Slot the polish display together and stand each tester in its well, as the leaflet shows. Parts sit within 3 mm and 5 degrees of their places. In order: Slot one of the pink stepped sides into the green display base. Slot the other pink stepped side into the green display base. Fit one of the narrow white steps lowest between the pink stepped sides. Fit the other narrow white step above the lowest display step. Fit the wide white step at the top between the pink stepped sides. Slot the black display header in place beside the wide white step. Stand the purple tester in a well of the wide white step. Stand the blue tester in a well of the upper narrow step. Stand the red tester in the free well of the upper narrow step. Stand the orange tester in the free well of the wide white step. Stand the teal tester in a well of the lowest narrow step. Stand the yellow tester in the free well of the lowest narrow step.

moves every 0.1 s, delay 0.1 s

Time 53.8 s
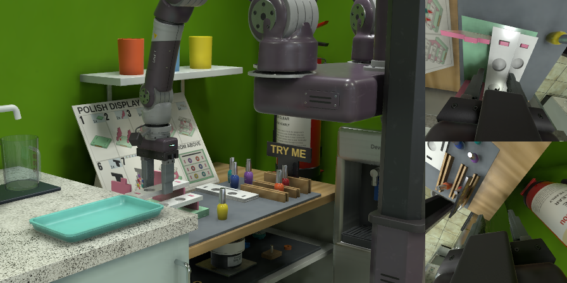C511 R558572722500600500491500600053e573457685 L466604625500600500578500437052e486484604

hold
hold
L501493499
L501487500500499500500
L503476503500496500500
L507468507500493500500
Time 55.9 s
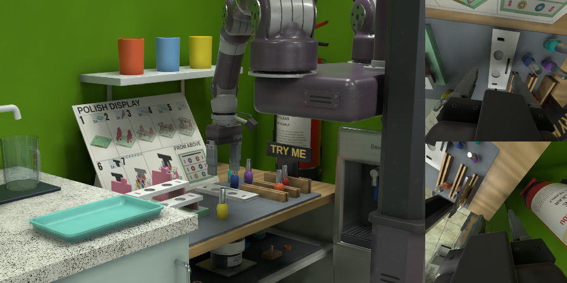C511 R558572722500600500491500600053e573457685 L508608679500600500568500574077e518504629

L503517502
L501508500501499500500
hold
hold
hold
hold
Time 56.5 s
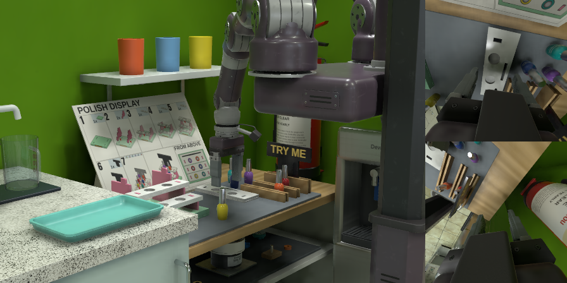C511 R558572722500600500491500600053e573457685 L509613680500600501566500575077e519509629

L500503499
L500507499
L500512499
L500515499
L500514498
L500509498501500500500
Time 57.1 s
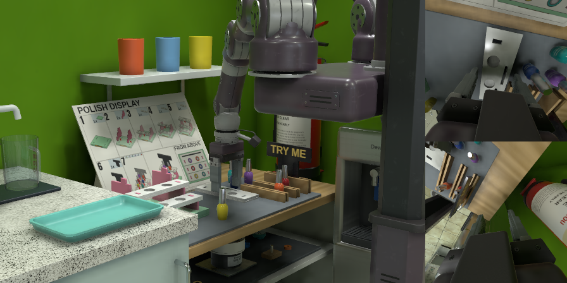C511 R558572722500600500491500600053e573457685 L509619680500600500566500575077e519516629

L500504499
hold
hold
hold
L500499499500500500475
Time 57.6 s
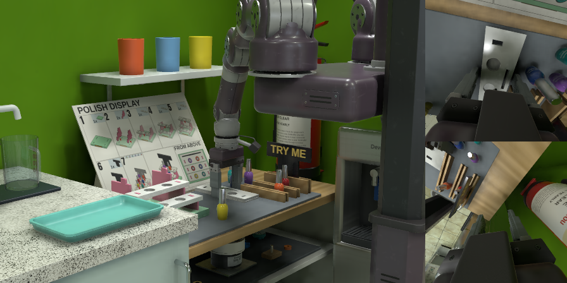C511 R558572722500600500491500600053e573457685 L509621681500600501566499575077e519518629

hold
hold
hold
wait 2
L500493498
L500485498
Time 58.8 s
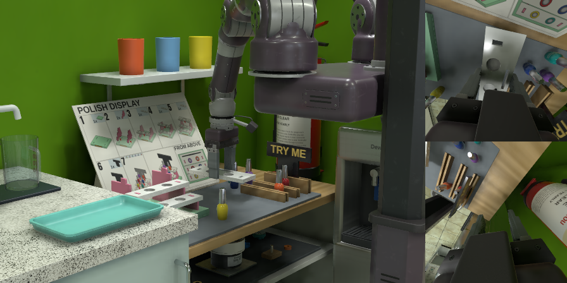C511 R558572722500600500491500600053e573457685 L502602675500600502550498586063e514495627

L462464466499467500500
L460470464499465500500
L460474463499465500500
L460479463499465500500
L459482463499464500500
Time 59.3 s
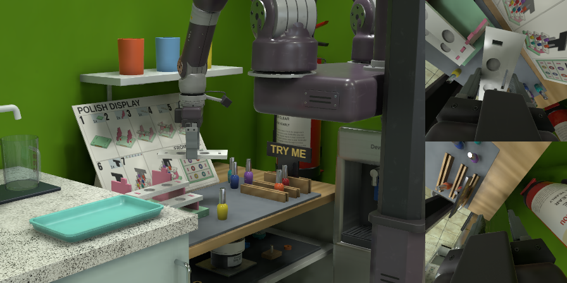C511 R558572722500600500491500600053e573457685 L482588657500600502492498600063e502477617

L459485463499464500500
L459488463499465501500
L460494464499466501500
L462500466499467501500
L469511472500472500500
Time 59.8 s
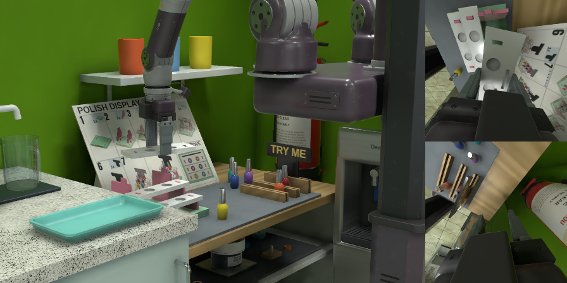C511 R558572722500600500491500600053e573457685 L461584639499600501436499576063e490472606

L476519479500480500500
L487520487500489501500
L495516494500495501500
L499508498
hold
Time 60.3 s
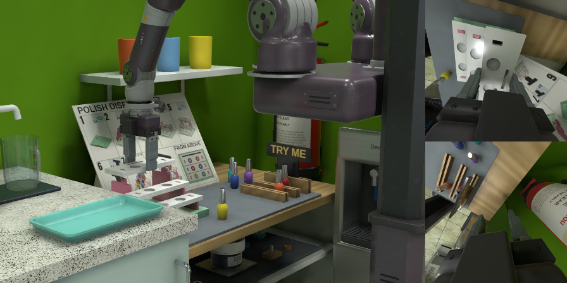C511 R558572722500600500491500600053e573457685 L455592634499600500422499562063e484479604

hold
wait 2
L501500499
L501502500
L501503500499501499500
L501503500
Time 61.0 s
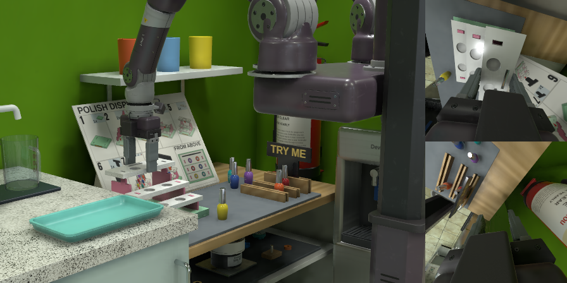C511 R558572722500600500491500600053e573457685 L455593634500600500422500563063e484480604

L501504500
L501504499
L500504499
L500504499
L500504499
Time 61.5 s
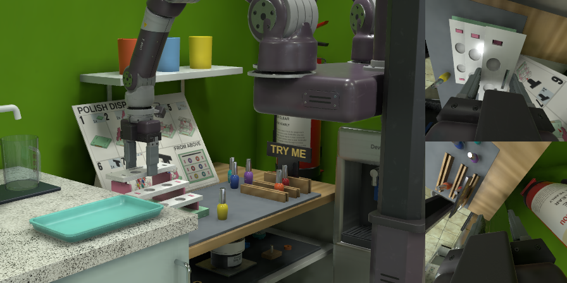C511 R558572722500600500491500600053e573457685 L455596634500600499422501563063e483482605

L500503499
L500502499
hold
hold
L500500499500500500510
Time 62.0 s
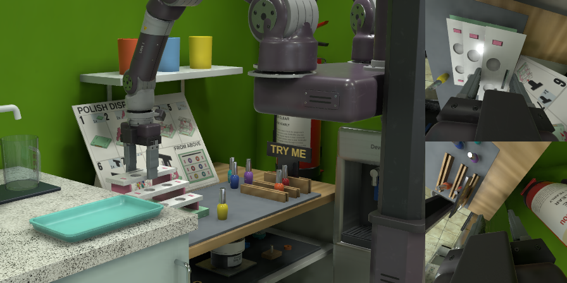C511 R558572722500600500491500600053e573457685 L455597634500600500422500563063e483483605

hold
hold
hold
hold
hold
hold
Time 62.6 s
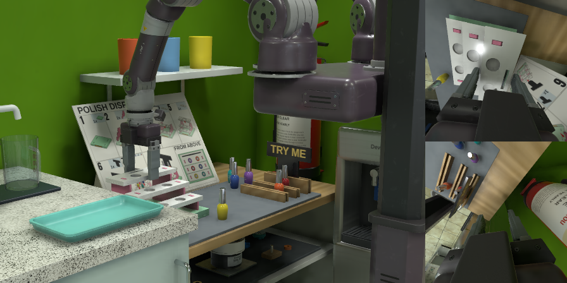C511 R558572722500600500491500600053e573457685 L455597634500600500422500563073e483483605

R500494498500501500500 L501494498
R499488497500502499500 L501487498500501500500
R497484493500506498500 L501477495500502500500
R495484488500510496486 L501468489500505500500
R492490482500517493500 L502461478500510500500
R489499477499522491481 L504459467500516500500
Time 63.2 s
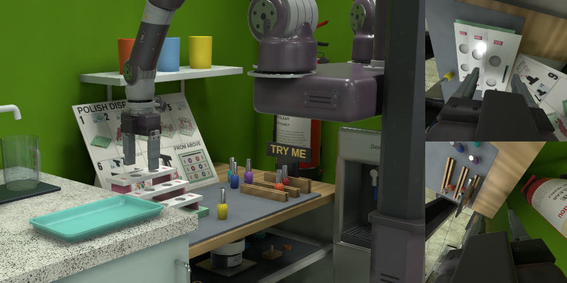C511 R556566718506600500506500600039e571452681 L455585630499600500427500569073e485471601

R487510472498526489500 L506463457500521500500
R485517469496528489500 L507468450499525499500
R485522468495529489500 L507471446499527499500
R486526469495529490500 L508473445499527499500
R488528474495524492500 L509475445499527499500
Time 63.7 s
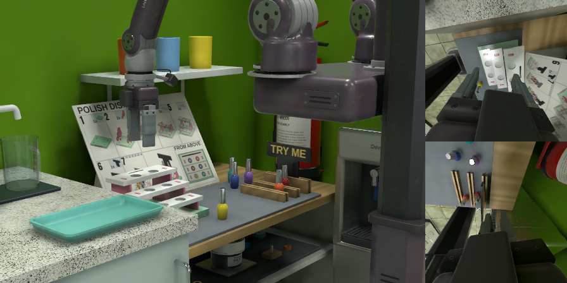C511 R549574704521597488549500587020e558461680 L458569608499600501458499591073e490452584

R491528481496517495500 L509475445499527500500
R496522489498509498500 L509476444499528500500
R499515495 L509477444499528499500
R500507499 L509480444499528499500
L508484445499527500500
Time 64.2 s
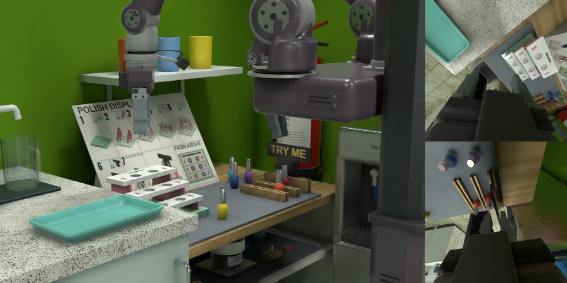C511 R546586697524595479566500575020e553471683 L462557580499600501506499600073e498440565

L507492451499524500500
L506500461499520499500
L505506475498513499500
L503509487498506500500
hold
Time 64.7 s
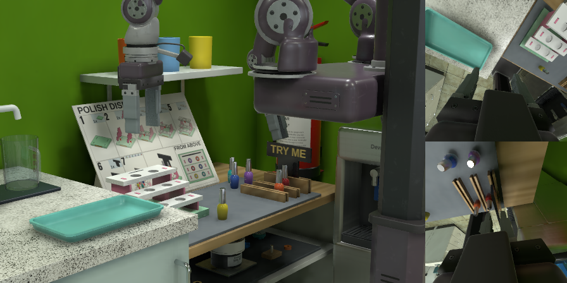C511 R546586697524595479566500575020e553471683 L465556561499600501540499592073e499439557

L501502498
L501500499500500500500
hold
L501499499
hold
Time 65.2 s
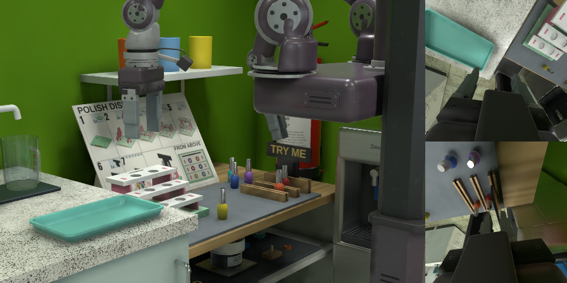C511 R546586697524595479566500575020e553471683 L465557560499600501540500592073e499439557

hold
R502499500
L501499500
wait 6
R501504500
R502509500
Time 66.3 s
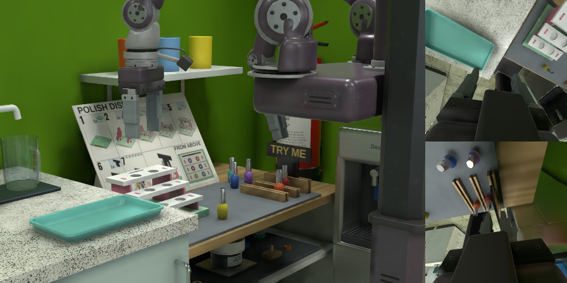C511 R546586697524595479566500575020e553471683 L465557560499600500540500592073e499439557

R502513500500499500500
R501516500
R501517500
R501516500
R501515499
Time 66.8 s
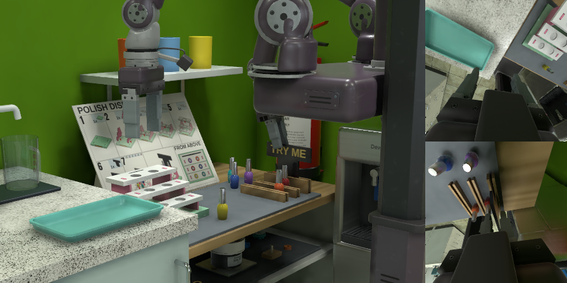C511 R546594698525595479565500576020e552478685 L465557560499600500540500592073e499439557

R501514499
R501512499
R500510500
hold
hold
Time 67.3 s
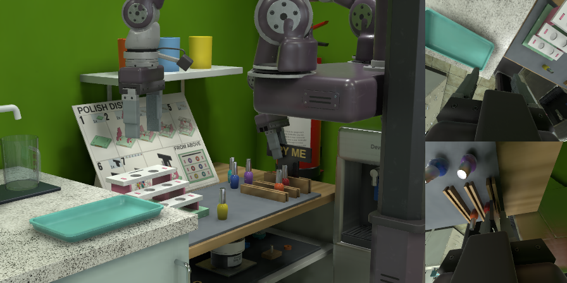C511 R546601698525595479565500576020e551484686 L465557560499600500540500592073e499439557

R501499499
hold
R501499499500500500480
hold
hold
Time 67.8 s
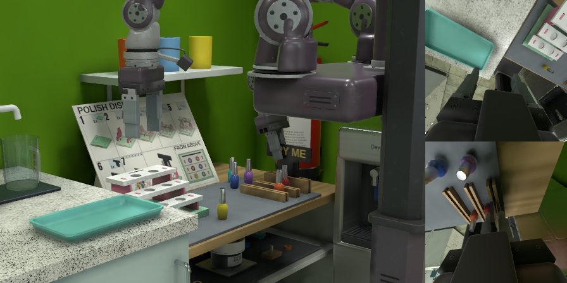C511 R547601698525595479565500576010e551484686 L465557560499600500540500592073e499439557

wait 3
R500494500
R500488500
R501479500
R501473499
R501469499
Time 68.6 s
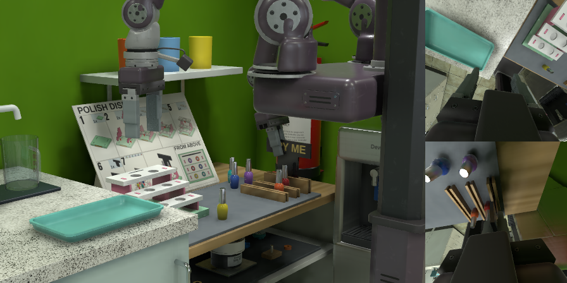C511 R546595698524595479565500576010e552477685 L465557560499600500540500592073e499439557

R501468498
R498463495499502500500
R493459489499505500500
R482460477500511499500
R473467466500517499500
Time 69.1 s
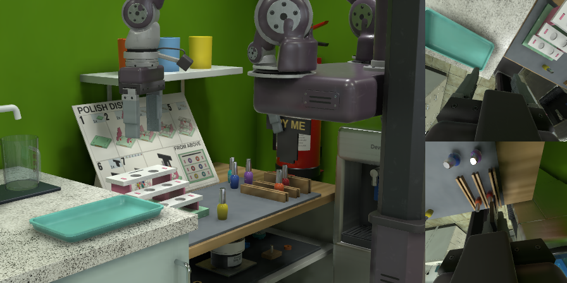C511 R544576695523595478569500573010e554461677 L465557560499600500540500592073e499439557

R465477459499521500500
R459485456499523500500
R456491456499525500500
R454493458499525501500
R452494461499526501500
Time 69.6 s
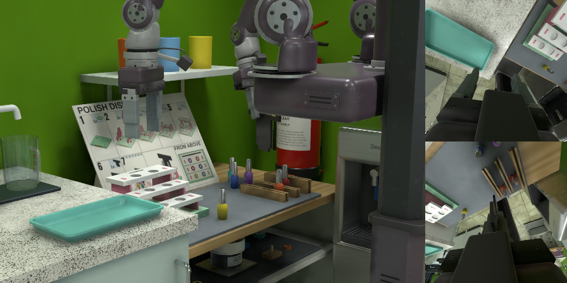C511 R525567673514595472591499541010e546455665 L465557560499600500540500592073e499439557

R450494463499526501500
R449495465499526501500
R447496468499526502500
R445497470500526502500
R444498473500526501500
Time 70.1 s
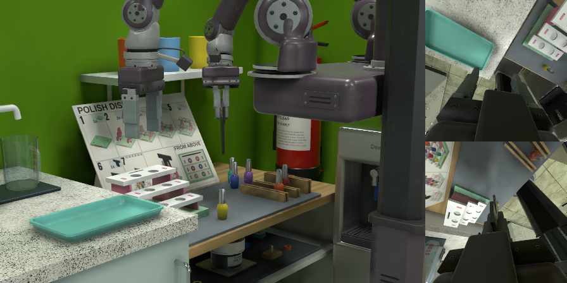C511 R495565653498595468600499492010e537457654 L465557560499600500540500592073e499439557

R443498475499526501500
R441500478499526502500
R441503481500525502500
R444506484500524502500
R452509488500520502500
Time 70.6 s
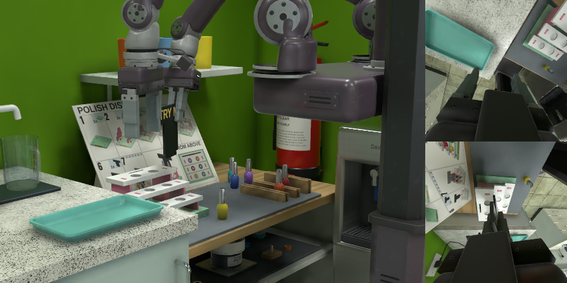C511 R466566642485595472587499450010e527467645 L465557560499600500540500592073e499439557

R463513491500515502500
R478514495500510502500
R490512498
R498507500
hold
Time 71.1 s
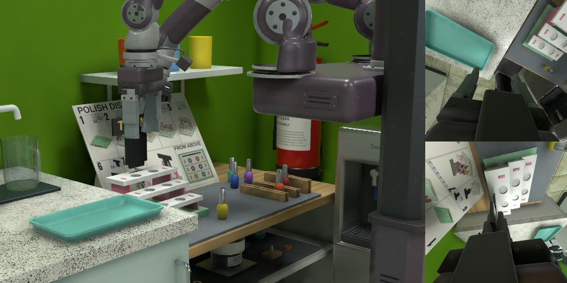C511 R455572639479594474578500438010e522476643 L465557560499600501540500592073e499439557

hold
hold
hold
R501500500
R501502500
R502503500499500499500 L502499500
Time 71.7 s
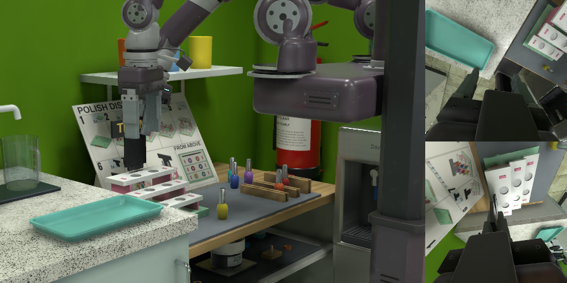C511 R455573639479594474578500438010e522477643 L465557560499600501540500592073e499439557

R502503501
R501503501
R501504500
R502504500
R502504500
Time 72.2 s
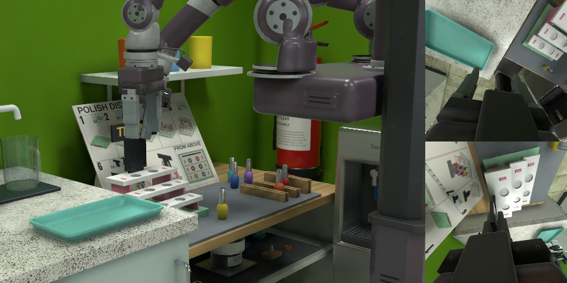C511 R455575639480594474578499438010e521479643 L465557560499600501540500592073e499439557

R502504500
R501503500
R501502500
hold
hold
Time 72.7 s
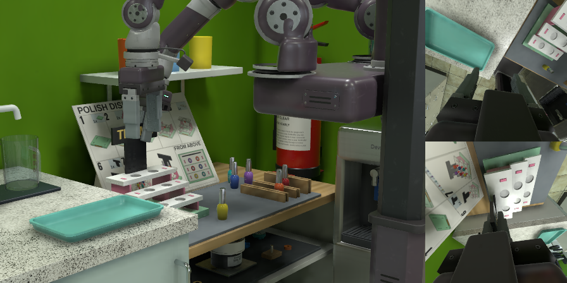C511 R455576639480594474578499438010e521481644 L465557560499600501540500592073e499439557

R501499500
hold
hold
hold
hold
hold
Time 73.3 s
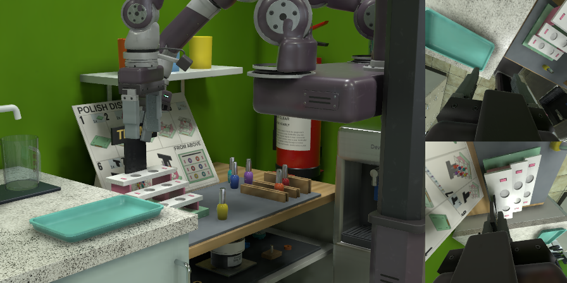C511 R455576639480594474578499438010e521480644 L465557560499600501540500592073e499439557

hold
hold
R502499500500500500510
R502499500500500500503
hold
hold
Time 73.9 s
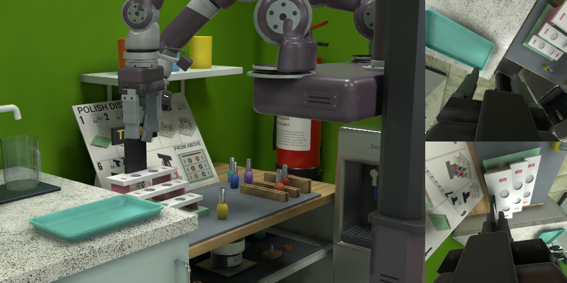C511 R455576639480594474578499438013e521480644 L465557560499600501540500592073e499439557

hold
hold
R501499500500500500506
hold
hold
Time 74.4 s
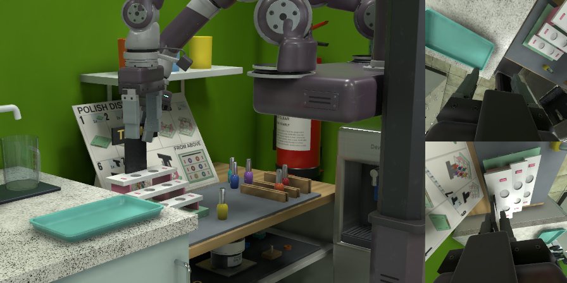C511 R455576639481594474578499438019e521480644 L465557560499600501540500592073e499439557

hold
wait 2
R502498501
hold
hold
R502499500
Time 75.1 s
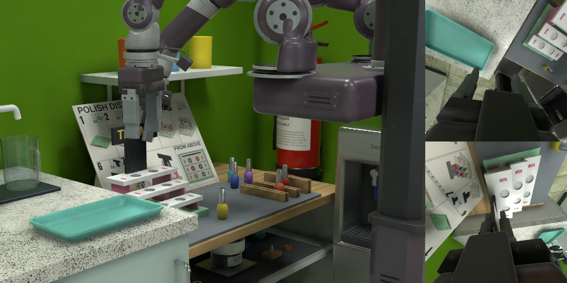C511 R455576639481594474578499438019e521480644 L465557560499600501540500592073e499439557

R502495500500500501500
R502489500
R502477500
R502466501501500501500
R503453503
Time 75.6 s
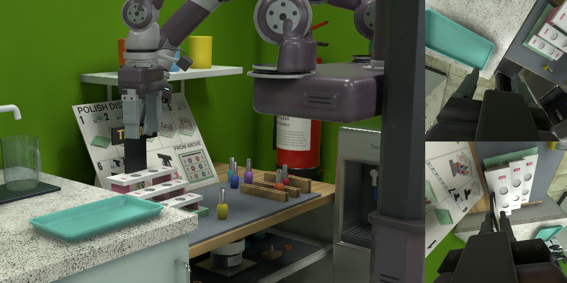C511 R455568640479594474578500438019e523473643 L465557560499600501540500592073e499439557

R506447505501500500500
R510450509502499499500
R514462512502499498500
R519481517503498497500
R524498522504498496503
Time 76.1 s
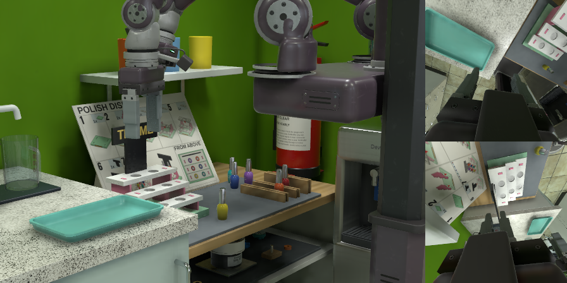C511 R462548646481596478579501439020e530459644 L465557560499600501540500592073e499439557

R530513527505497495500
R536522532506496494500
R541526536507496494500
R543527538508496493505
R544528539508496493500
